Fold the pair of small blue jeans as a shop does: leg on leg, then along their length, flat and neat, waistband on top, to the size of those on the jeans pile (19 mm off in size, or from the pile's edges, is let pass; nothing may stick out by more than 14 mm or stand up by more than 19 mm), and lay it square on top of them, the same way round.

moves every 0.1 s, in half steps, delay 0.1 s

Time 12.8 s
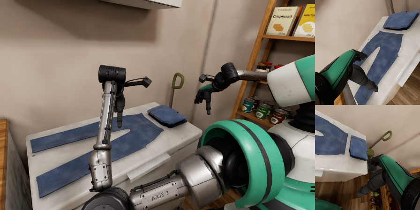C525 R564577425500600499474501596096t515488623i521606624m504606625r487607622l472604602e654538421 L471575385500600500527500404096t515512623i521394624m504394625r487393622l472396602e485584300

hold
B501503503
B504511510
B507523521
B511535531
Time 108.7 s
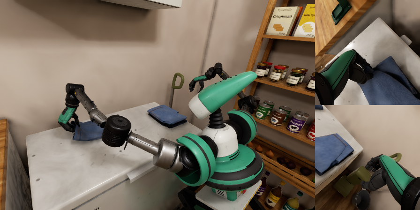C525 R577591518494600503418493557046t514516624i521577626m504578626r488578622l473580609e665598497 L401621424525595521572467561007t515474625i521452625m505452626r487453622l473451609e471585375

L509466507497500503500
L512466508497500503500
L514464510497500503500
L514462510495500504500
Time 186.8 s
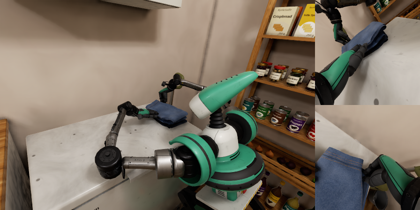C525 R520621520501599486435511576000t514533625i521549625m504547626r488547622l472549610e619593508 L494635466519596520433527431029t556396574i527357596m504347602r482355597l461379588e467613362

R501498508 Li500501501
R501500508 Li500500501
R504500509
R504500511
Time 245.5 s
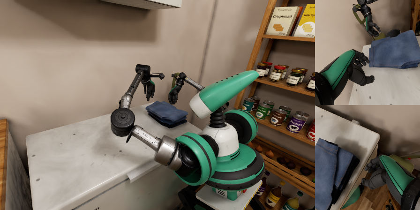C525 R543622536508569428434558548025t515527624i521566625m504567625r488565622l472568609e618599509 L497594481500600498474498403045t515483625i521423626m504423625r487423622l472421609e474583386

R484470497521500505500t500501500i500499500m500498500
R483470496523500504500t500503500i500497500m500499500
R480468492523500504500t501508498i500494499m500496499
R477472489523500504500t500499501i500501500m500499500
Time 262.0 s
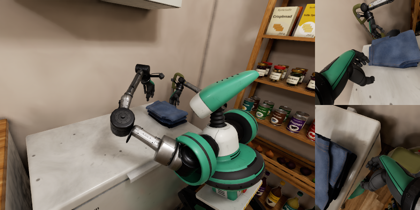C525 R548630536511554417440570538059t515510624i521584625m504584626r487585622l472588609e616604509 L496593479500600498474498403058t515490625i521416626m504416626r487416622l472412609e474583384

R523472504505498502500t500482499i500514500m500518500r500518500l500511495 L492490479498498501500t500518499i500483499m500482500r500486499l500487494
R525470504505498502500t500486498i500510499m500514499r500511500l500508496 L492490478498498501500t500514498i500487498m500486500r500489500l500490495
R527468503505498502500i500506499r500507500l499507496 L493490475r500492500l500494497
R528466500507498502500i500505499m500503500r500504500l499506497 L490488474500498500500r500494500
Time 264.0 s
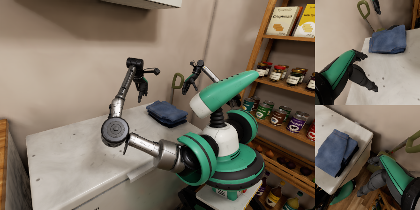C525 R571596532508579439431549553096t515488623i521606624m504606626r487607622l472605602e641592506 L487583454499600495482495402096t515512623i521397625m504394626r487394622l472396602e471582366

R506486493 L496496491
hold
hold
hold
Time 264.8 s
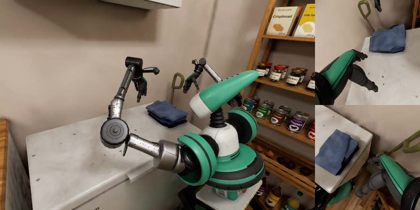C525 R572593531508580440430547554096t515488623i521606624m504606626r487607622l472605602e641591506 L486582452499600495483495402096t515512623i521397625m504394626r487394622l472396602e471582365

hold
hold
hold
hold
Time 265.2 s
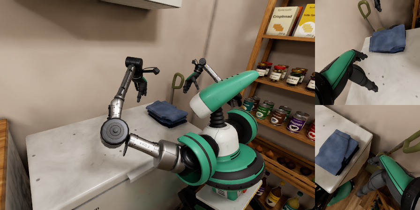C525 R572593531508580440430547554096t515488623i521606624m504606626r487607622l472605602e641591506 L486582452499600495483495402096t515512623i521397625m504394626r487394622l472396602e471582365

hold
hold
hold
hold
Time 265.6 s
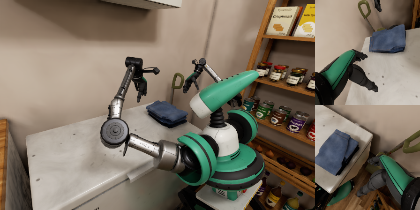C525 R572593531508580440430547554096t515488623i521606624m504606626r487607622l472605602e641591506 L486582452499600495483495402096t515512623i521397625m504394626r487394622l472396602e471582365

done
